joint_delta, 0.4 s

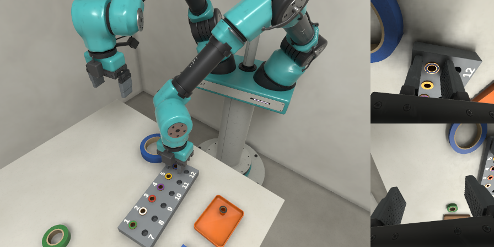R joints -11 31 95 -23 60 24, 637 -234 244, 0 0 -100, 0 100 0, 94. L joints -24 58 90 -27 44 44, 662 -15 39, 0 0 -100, 2 100 0, 31. Camera 1031 216 632, -64 -34 -69, -47 88 0

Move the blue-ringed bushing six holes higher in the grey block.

L500500500500500500471
